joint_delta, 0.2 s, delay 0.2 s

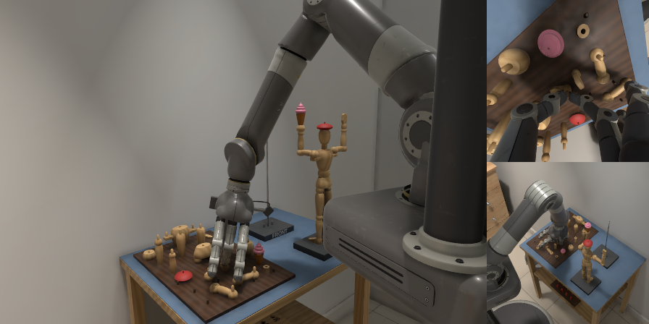R joints 2 43 26 118 -21 22 -134, 491 226 51, -1 23 -97, -94 33 9, 1, tips 0 -14 176, 30 107 170, 0 11 178, -30 107 170. Torso joints 791. Camera -278 472 454, 91 -36 -19, -37 -93 -3

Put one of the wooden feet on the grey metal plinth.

R490427494533566509541499t500508497i500491505m500486494r500491505
